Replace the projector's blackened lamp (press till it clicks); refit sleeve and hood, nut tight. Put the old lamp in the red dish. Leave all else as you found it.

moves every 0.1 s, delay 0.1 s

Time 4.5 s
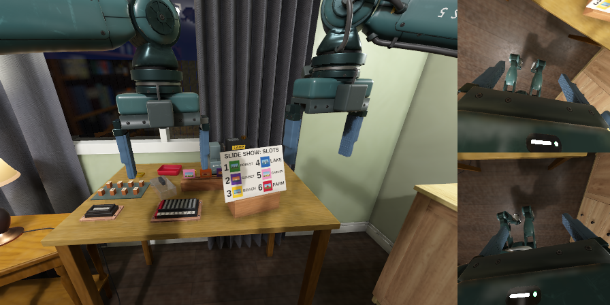C521 R540531325500600501596500529110e601499287 L474538321500600499596501529110e422496268 E484521

hold
R500498500 L500498500
R500491500e500491500 L500491500e500491500
R500483500e500482500 L500483500e500482500
R500477500e500478500 L500477500e500478500
R500474500e498478500 L500473500e501478500
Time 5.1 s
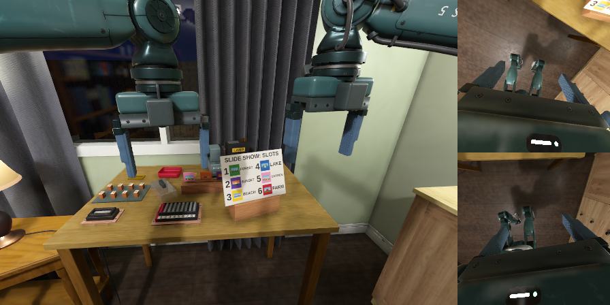C521 R540530325500600501596500529110e601500287 L474537321500600499596501529110e422497268 E484521

R500476500e499478500 L500476500e501479500
R500479500e500479500 L500479500e500479500
R500480500e500479500 L500480500e500479500
R500479500e500479500 L500479500e500479500
R500481500e501480500 L500482500e499480500
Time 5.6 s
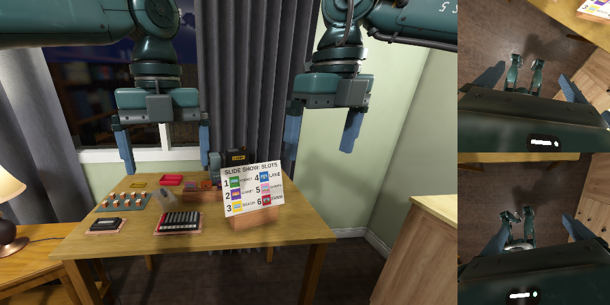C521 R540529325500600501596500529110e600500287 L474536321500600499596501529110e423496268 E484521

R500487500e502482500 L500487500e498481500
R500495500
hold
hold
hold
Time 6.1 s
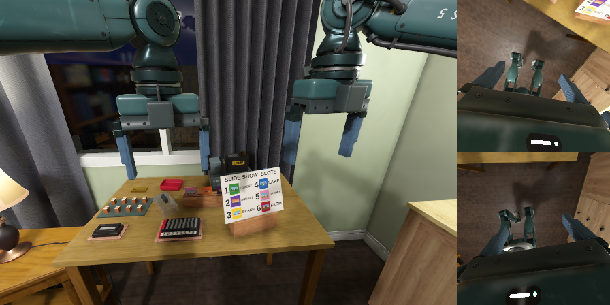C521 R540531325500600501596500529110e601499287 L474538321499600499596501529110e422496268 E484521

hold
B501500499
B507499492
B517496480
B529493466
B540491454
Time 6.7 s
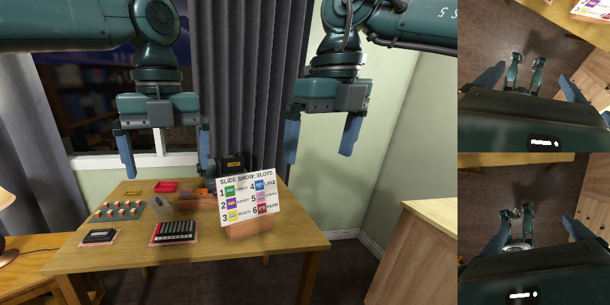C521 R540531325500600501596500529110e600499287 L474537321500600500596500529110e422496266 E484521

B548489443
B555487435
B560485429
B563484425
B563483425
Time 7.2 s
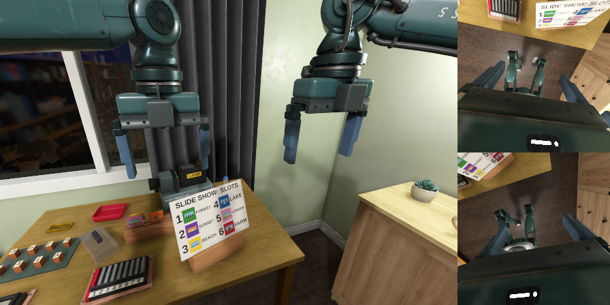C521 R540531325500600501596500529110e600499286 L474538321500600499596501529110e421496262 E484521

B561484427
B557485431
B552487438
B544489448
B535492459
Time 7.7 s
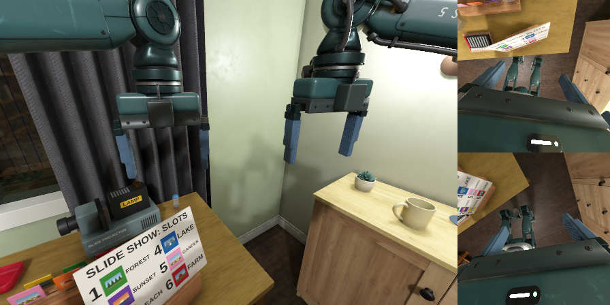C521 R540531325500600501596500529110e600499286 L474538321499600499596501529110e422496264 E484521

B524495471
B513497484
hold
B500500499
B501500499
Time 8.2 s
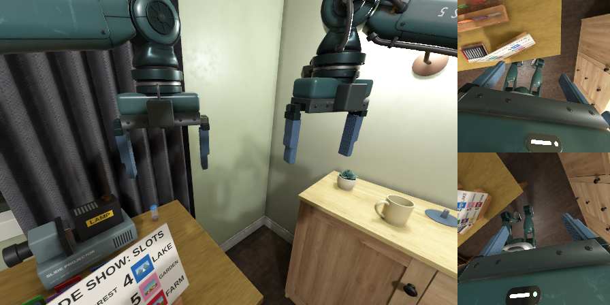C521 R540531325500600501596500529110e601499286 L474538321499600499596501529110e422496268 E484521

B503500497
B504500496
B505499495
B506499494
B506499492
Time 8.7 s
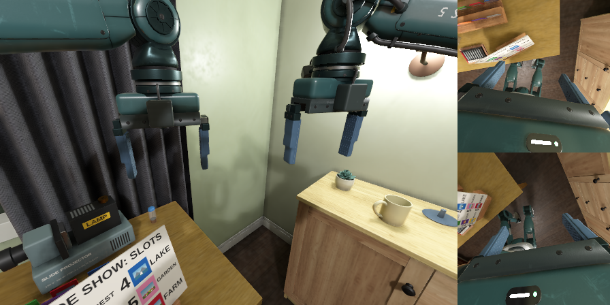C521 R540531325500600501596500529110e601499287 L474538321500600499596501529110e422496268 E484521

B507498491
B508498491
B508498491
B508499490
B509498489
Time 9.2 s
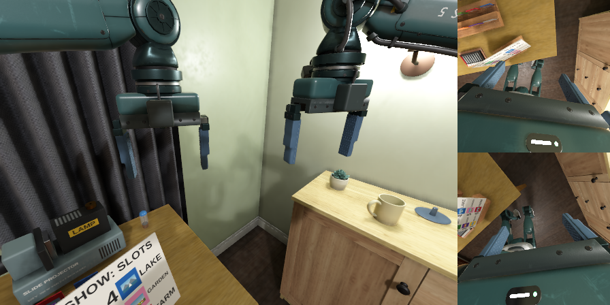C521 R540531325500600501596500529110e601499286 L474538321500600499596501529110e422496267 E484521

B510498489
B510498488
B510498488
B511498488
B511498488
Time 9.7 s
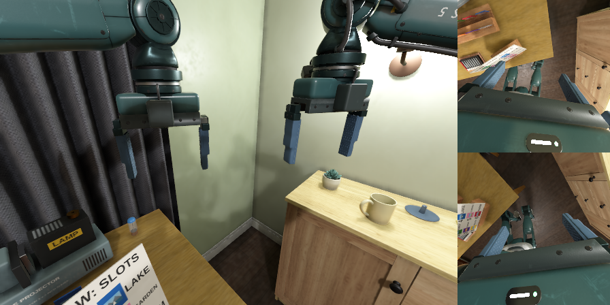C521 R540531325500600501596500529110e601499287 L474538321500600499596501529110e422496267 E484521

B511498487
B510498487
B510498488
B510498488
B510498488
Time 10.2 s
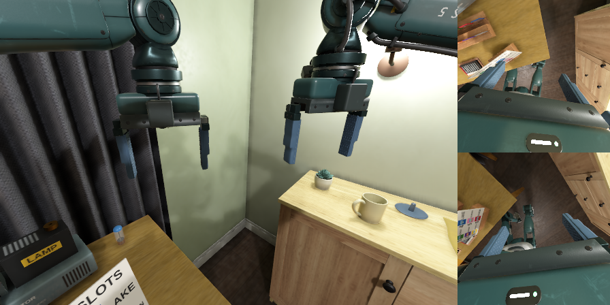C521 R540531325500600501596500529110e601499287 L474538321500600499596501529110e422496267 E484521

B510498489
B509498490
B508498490
B508499490
B508499491
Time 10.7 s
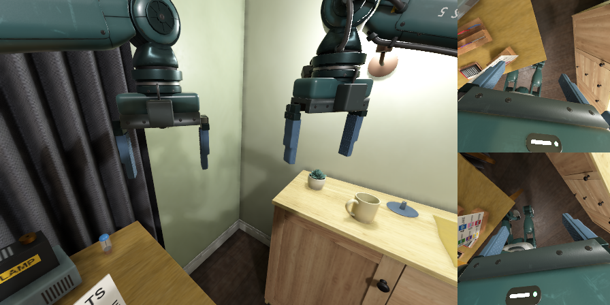C521 R540531325500600501596500529110e601499287 L474538321500600499596501529110e422496268 E484521

B507499492
B506499493
B505499494
B504499495
B503499496
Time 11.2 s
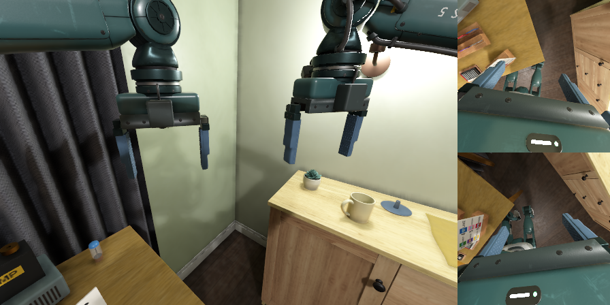C521 R540531325500600501596500529110e601499287 L474538321500600499596501529110e422496268 E484521

hold
B502500498
hold
hold
hold
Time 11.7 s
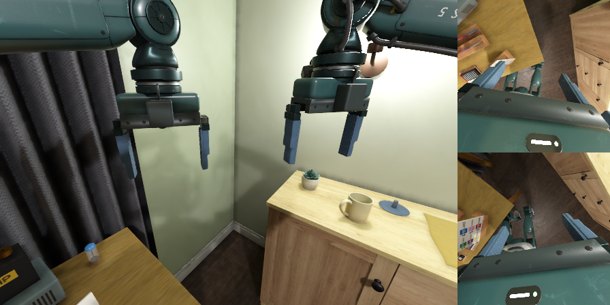C521 R540531325500600501596500529110e601499287 L474538321500600499596501529110e422496268 E484521

hold
hold
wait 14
E506501
E526506
E558514
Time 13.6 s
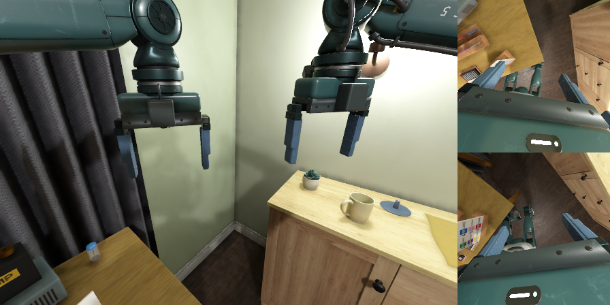C521 R541531324500600501596500527110e602499285 L476538321500600499596501528110e423495269 E484521

E592522
E619528
E635532
E638532
E626529
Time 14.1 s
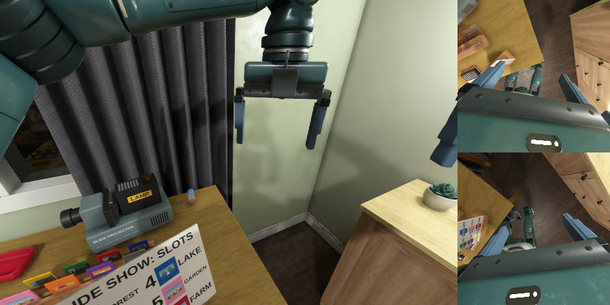C528 R586528289500600501596500473110e617496225 L528535321499600500597501474110e456493304 E516528

E601523
E566515
hold
hold
hold
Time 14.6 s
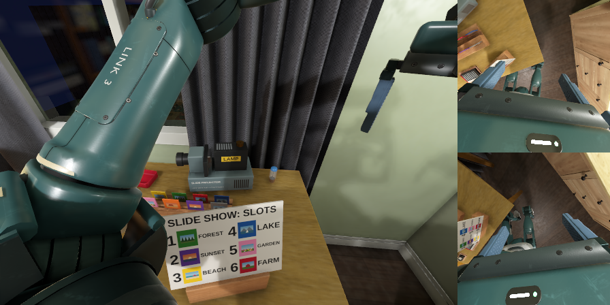C534 R604526248501600501576500435110e604494177 L564532301499600500576501435110e492490317 E541534

hold
hold
hold
L495503508500502500460
L489508518500505500460
L483513531500509500460
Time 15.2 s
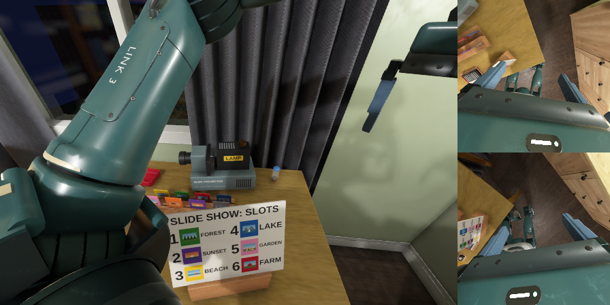C534 R604526247500600501575500434110e604494176 L563533303499600500574501433102e492491318 E541534

L479516539500511500460
L476517543500512500460e472513524
L474518545500513500466e470514522
L474518545500513500500e471516521
L474519545500513500500e472518519
